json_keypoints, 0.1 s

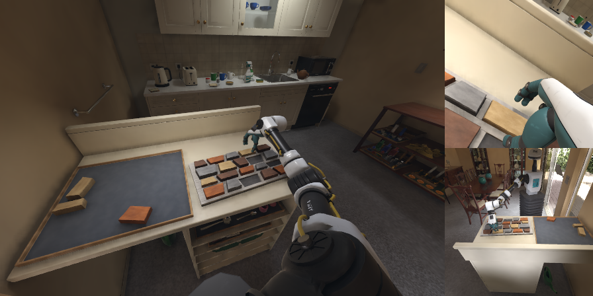R 514 -606 952, 5 17 -98, 97 -24 1, 60, tips 15 10 124, 24 84 125, 6 85 125, -10 40 66, -21 39 59. Base. Head -38 36. Camera 78 -60 1463, 62 -49 -61, -61 -79 2
{"arm": {"points": [508.0, -627.0, 1070.1, 475.2, -596.6, 951.7, 553.0, -616.1, 952.3], "thumb": [15.3, 9.6, 124.2], "index": [24.2, 84.0, 125.3], "middle": [6.0, 85.5, 125.0], "ring": [-9.8, 40.3, 65.8], "little": [-21.4, 39.5, 59.1]}, "base": [0.0, 0.0, 0.000], "head": [-0.660, 0.626]}

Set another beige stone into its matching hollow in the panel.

{"arm": {"points": [485.7, -617.3, 1082.6, 445.7, -604.8, 962.8, 527.5, -615.8, 962.8], "thumb": [15.4, 7.9, 124.1], "index": [24.2, 85.1, 125.2], "middle": [6.0, 85.2, 125.6], "ring": [-9.8, 40.1, 66.0], "little": [-21.6, 39.5, 59.0]}, "base": [-0.1, 0.2, 0.000], "head": [-0.658, 0.626]}
